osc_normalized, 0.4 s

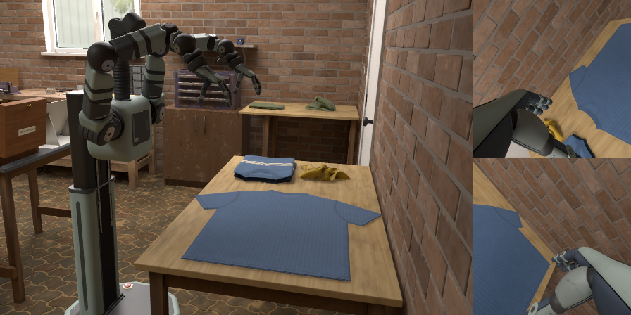R 497 -196 1249, 0 0 -100, 100 0 0, 81, tips 13 -10 103, 18 89 104, 3 90 105, -11 90 102. L 494 239 1236, 0 0 -100, -100 0 0, 81, tips 13 10 103, 18 -89 104, 3 -89 105, -11 -90 102. Base. Camera 933 -1512 1438, -25 93 -26, 96 27 2

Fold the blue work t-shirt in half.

[0.002, -0.002, -0.001, 0.000, 0.000, 0.000, -1.00, 0.000, 0.000, 0.000, 0.000, 0.000, 0.000, 0.000, 0.000, 0.000, 0.000, 0.000, 0.000, 0.002, -0.002, 0.000, 0.000, 0.000, 0.000, -1.00, 0.000, 0.000, 0.000, 0.000, 0.000, 0.000, 0.000, 0.000, 0.000, 0.000, 0.000, 0.000, 0.143, -0.364, 0.049]
